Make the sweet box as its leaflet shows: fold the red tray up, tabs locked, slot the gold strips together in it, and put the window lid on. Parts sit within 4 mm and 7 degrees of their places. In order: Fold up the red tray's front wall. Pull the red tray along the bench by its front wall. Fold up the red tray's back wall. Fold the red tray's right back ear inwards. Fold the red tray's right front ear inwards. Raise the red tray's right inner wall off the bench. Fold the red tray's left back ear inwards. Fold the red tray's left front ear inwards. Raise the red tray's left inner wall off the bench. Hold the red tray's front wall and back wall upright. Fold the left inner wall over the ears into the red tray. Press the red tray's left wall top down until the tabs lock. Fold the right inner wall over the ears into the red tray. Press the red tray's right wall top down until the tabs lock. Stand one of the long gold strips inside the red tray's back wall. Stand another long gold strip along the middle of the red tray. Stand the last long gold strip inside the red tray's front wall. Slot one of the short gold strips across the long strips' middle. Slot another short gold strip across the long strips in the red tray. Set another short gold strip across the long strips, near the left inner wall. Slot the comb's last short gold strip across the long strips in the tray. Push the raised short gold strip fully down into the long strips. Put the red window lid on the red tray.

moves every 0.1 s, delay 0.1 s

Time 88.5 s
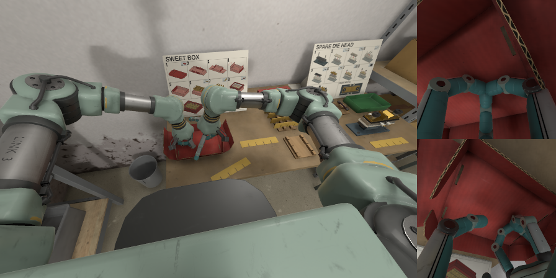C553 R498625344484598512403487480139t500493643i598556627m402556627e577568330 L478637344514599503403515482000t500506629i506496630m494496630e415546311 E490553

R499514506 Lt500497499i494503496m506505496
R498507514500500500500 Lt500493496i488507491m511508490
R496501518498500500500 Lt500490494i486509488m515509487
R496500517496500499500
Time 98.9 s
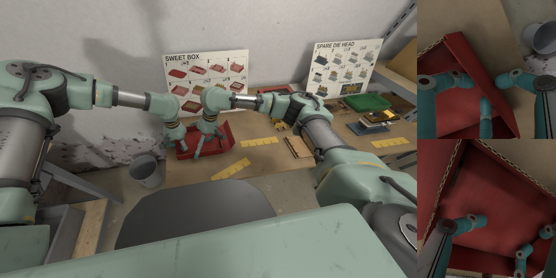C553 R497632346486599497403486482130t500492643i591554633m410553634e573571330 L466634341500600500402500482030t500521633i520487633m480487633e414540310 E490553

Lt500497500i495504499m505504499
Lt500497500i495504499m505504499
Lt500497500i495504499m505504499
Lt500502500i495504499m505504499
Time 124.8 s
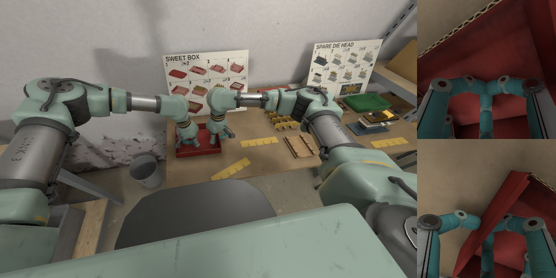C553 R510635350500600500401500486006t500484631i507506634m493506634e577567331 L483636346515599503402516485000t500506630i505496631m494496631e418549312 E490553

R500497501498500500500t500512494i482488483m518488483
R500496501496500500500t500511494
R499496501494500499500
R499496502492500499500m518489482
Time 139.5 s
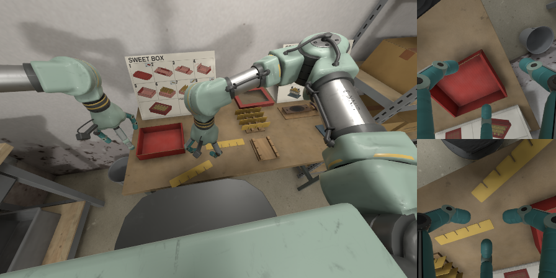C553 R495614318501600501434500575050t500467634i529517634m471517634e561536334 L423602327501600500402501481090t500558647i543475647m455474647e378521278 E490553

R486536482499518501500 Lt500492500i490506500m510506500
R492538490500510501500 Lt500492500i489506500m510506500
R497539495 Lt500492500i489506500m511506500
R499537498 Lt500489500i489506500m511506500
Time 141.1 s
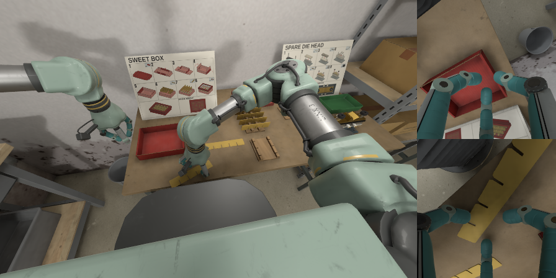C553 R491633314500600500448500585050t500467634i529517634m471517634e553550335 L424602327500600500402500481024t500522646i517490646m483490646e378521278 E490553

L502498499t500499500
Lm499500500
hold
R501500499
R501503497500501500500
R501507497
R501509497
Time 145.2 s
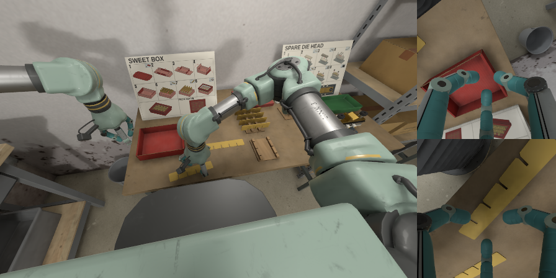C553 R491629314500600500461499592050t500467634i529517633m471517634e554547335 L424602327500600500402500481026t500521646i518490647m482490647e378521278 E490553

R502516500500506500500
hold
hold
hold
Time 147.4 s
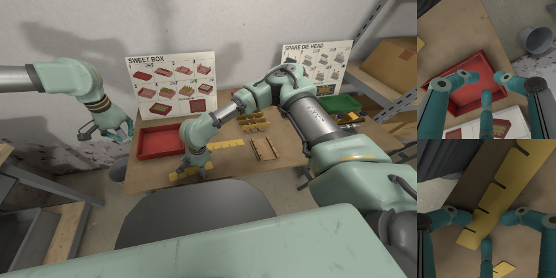C553 R492637314500600500466500594042t500470632i525515632m476515632e554553335 L424602327500600500402500481026t500521646i518490647m482490647e378521278 E490553

Rt500503499
hold
R501496499
R501493499
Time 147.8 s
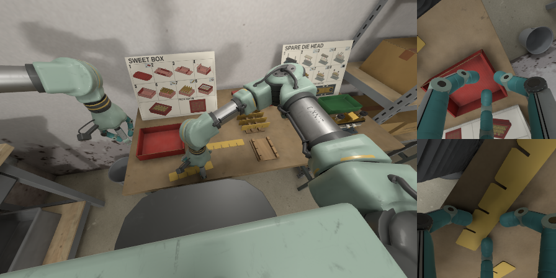C553 R492637314500600500466500594041t500470632i524515632m476515632e554553335 L424602327500600500402500481026t500521646i518490647m482490647e378521278 E490553

R501489499t500505499i496497499m504497499
R501487499
R501481499e501489500
R501471499e502481500 Le501501502
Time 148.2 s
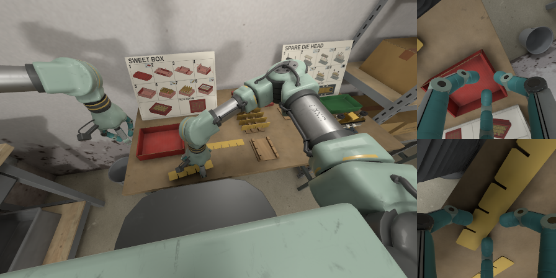C553 R492634314500600500466500594040t500470633i523515632m477514632e554550335 L424602327500600500402500481026t500521646i518490647m482490647e378521278 E490553

R501469499t500504498i497497499m502497499
R501477499t500503498i498497499m502498499
Ri499498499m501498499
Rt500503499
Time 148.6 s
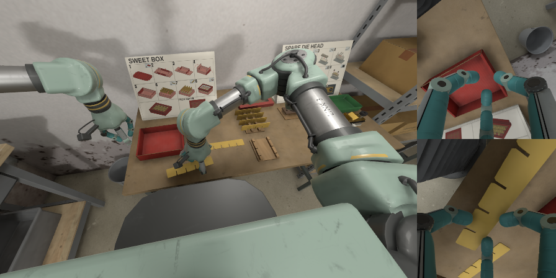C553 R492626314500600500466500594040t500470633i523515632m477514632e555544335 L424602327500600500402500481026t500521646i518490647m482490647e378521278 E490553

Rt500502499m500499500
Ri500498500
R501496499 L502498499500502500500
R501482499500501501500 L509495498502515498500
R502465500499503502500i500499500 L516491497504530496500
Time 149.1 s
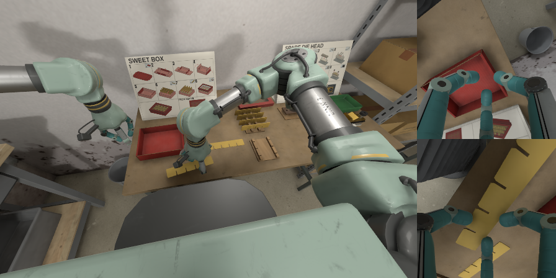C553 R492625314500600500467500594040t500470633i523515632m477514632e555543335 L424602327501600500401501484026t500521646i518490647m482490647e378522278 E490553

R504454504496510506500 L522488496506542494500
R506453508492517510500 L524487496507547494500
R508460511489522514500m499499500 L525487497508548494500
R509467513487525515500e555505493 L525487497509548495500
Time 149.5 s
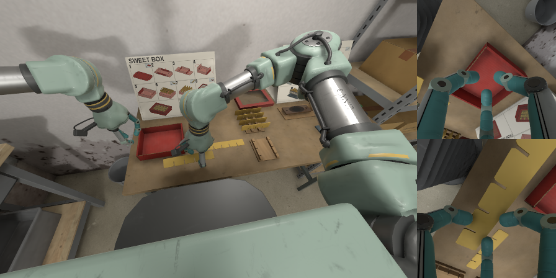C553 R493611316490599494481504598040t500470633i523515632m477514632e565534333 L432598327509600505406507532026t500521646i518490647m482490647e376525277 E490553

R509474514485526515500e552512492 L525487497510548496500
R509479514484526515500 L524487497512548496500
R508482514483525514500 L524487497513548497500
R508484513482525513500 L524487496514548497500
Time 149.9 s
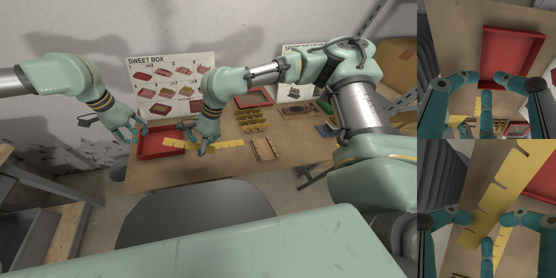C553 R494604321471594483508520598040t500470633i523515632m477514632e581538330 L439595326517598510436503577026t500521646i518490647m482490647e374530277 E490553

R507484513481524512500 L524487496515547498500
R508486513479523512500 L524488496515547499500
R508486513478522511500 L524487497517547499500
R508487513477522511500 L524488497517547500500
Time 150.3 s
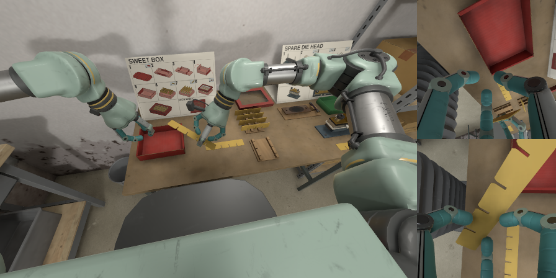C553 R496599325453584473528543586040t500470633i523515632m477514632e592543327 L447591326525596515484489598026t500521646i518490647m482490647e374534277 E490553

R506487512476521510500 L524488497519546500500e503511505
R505489511475520509500 L525488497520545501500e503511506
R503490510474519509500 L526487498521545502500
R500491509473518508500 L529487499521544502500
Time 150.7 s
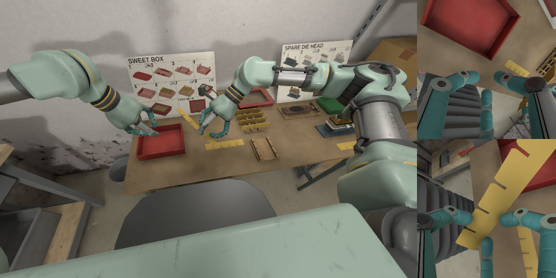C553 R497594329438570464540568562040t500470633i523515632m477514632e599548323 L455587325534592520534468589026t500521646i518490647m482490647e374537279 E490553

R494495506473517508500 L534488502522543503500
R488500502473515507500m500499500e498532499 L540489507522541503500
R480507495479511505500e491534502 L547491513519533502500
R476512489486507503500e485530505 L549493518513523501500
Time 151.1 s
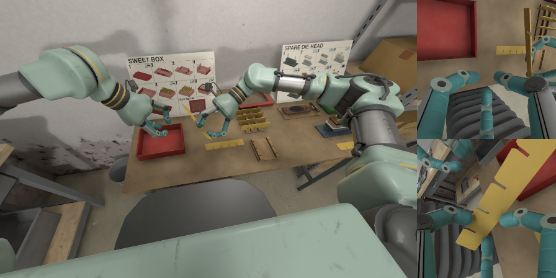C553 R494594330426552458542585532040t500470633i523515632m477514632e600557322 L467583327541588524569453554026t500521646i518490647m482490647e379541286 E490553

R480511489493503502500e487517505 L537495515508513501500
Re492508503 L521497508
hold
hold
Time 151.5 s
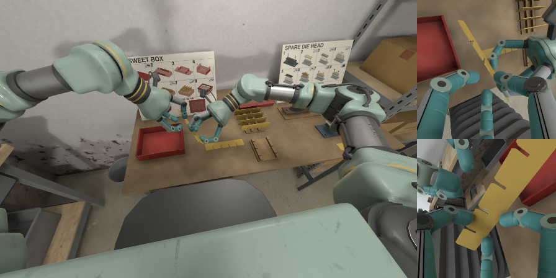C553 R489597327424548457542587525040t500470633i523515632m477514632e597561323 L477583331543587525575450543026t500521646i518490647m482490647e386542293 E490553

hold
hold
R500499499
hold
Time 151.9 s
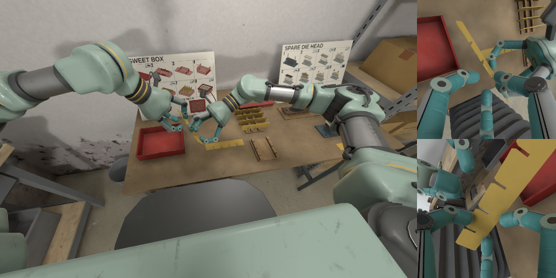C553 R489597328424548457542587525040t500470633i523515632m477514632e597561323 L477583331543587525575450543026t500521646i518490647m482490647e386542293 E490553

R499499498 L498500499
hold
hold
hold
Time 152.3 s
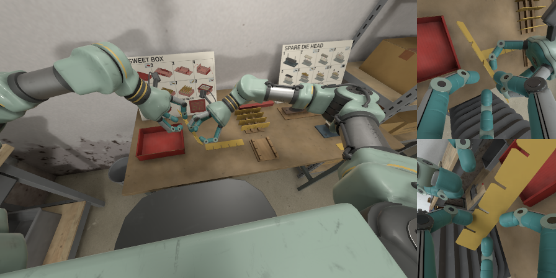C553 R488597327424549457541587525040t500470633i523515632m477514632e597561323 L476583331543587525575450543026t500521646i518490647m482490647e386542293 E490553

hold
L504506502499500499500t500498501i499501500m502501500
L507514504t500496498i493504497m507504497
L510519505t500499500i499501500m502501500
L510520505
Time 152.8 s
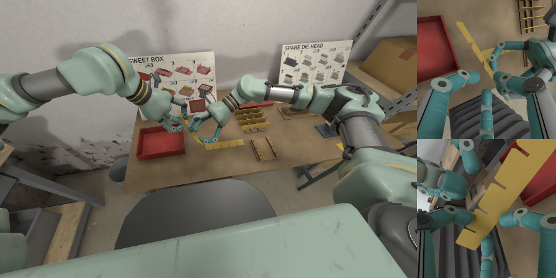C553 R488597327424549457541587525040t500470633i523515632m477514632e597561323 L478586332544587525575450543019t500518646i515491645m485492646e387545294 E490553

L509516504t500501501
L507512502
hold
L502502499
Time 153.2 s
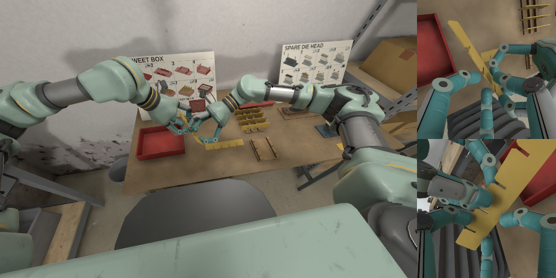C553 R488597327424548457541587525040t500470633i523515632m477514632e597561323 L480591334544587524575450543022t500519646i516491647m484491647e389549296 E490553

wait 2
L500499499
hold
Lt500495500i496502500m504502500
hold
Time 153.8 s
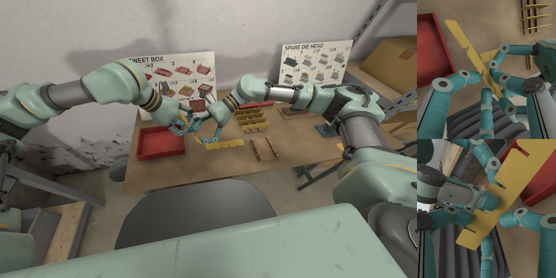C553 R488597327424549457541587525040t500470633i523515632m477514632e597561323 L481592334544586525575450543020t500518646i516491647m485491647e389549296 E490553

Lt500495500i495502500m505503500
Lt500495500i495503500m505503500
Lt500495500i496503500m505503500
Lt500495500i495503500m505503500
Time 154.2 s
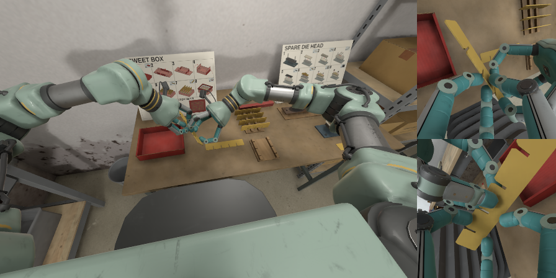C553 R488597327424549457541587525040t500470633i523515632m477514632e597561323 L481592334544586525575450543007t500512647i510494647m490495647e389549296 E490553

Lt500501500i495503500m505503500
Li495503500m505503500
Lt500497499i499501499m502501498
Lt500495499i499501498m502501498
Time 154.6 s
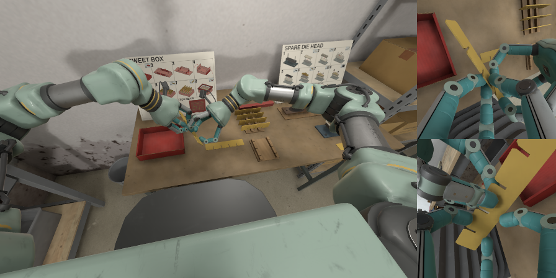C553 R488597327424548457541587525040t500470633i523515632m477514632e597561323 L481592334544586525575450543002t500511647i508496647m493496647e389549296 E490553

Lm502501498
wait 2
Rt500501500i501499500m499499500
Rt500499501i503500502m497501502
Rt500496502i506502503m494502503
Ri507502503m493503503
